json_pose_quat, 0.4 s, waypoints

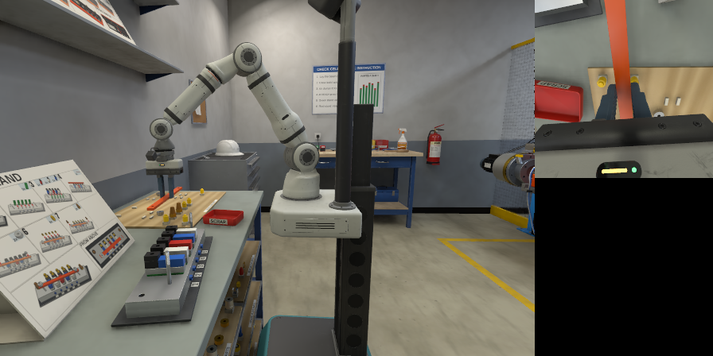R 524 191 125, 0 0 -100, 99 10 0, 19. Base. Camera 89 1102 347, 9 -98 -18, -100 -9 -2
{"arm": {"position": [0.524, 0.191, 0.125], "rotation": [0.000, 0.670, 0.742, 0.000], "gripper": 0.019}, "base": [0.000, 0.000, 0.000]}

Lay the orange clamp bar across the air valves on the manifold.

{"arm": {"position": [0.452, 0.317, 0.139], "rotation": [0.000, 0.658, 0.753, -0.002], "gripper": 0.008}}
